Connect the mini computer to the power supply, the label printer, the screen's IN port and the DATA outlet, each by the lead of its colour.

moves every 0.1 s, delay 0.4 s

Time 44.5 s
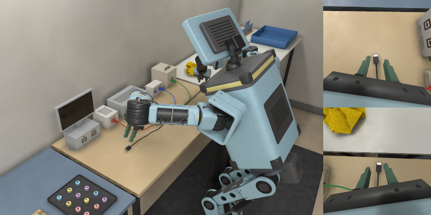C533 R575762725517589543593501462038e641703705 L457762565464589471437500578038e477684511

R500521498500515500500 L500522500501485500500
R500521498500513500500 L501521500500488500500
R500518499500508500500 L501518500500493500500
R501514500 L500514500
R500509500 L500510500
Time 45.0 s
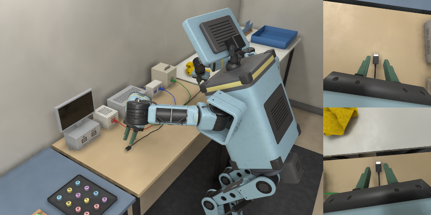C533 R574767725524589540586500449038e636706705 L457767566469589466426500567038e476687515

R500506500 L500507499
L500503500e500499502
R500501500 Le500498502
hold
R500500500500500500462 L500501500500500500462
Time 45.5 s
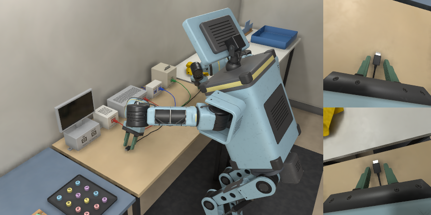C533 R574776724529588537579500438038e633710704 L457776566474589463418500558038e475693518

hold
R500501500
hold
hold
hold
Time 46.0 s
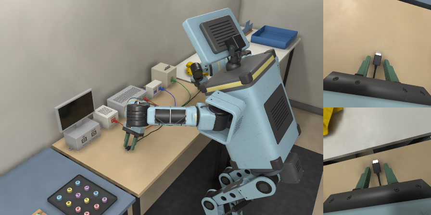C533 R574776724529588537579500439034e633710704 L457777566473589463418500558032e475692518

R499495499500499500500 L500496499500501499500
R496489497500497500500 L499490499500503499500
R489481491500492500500 L496484499500508500500
R482478484500487500500e492490501 L493482499500514500500
R474478478500484500500 L490481498500517500500
R470482474499483500500 L488483496500517500500
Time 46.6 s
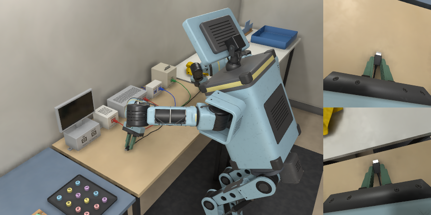C533 R574776724529588537579500439019e633710704 L457777566473589463419500558019e475692518

R468487471500482500500 L486486495500517500500
R467489470500482500500 L485487496500517500500
R465491470500482500500 L483489495500517500500
R465493470500482500500 L482491495500517500500
R465494470500482500500e471497495 L482493494500517500500
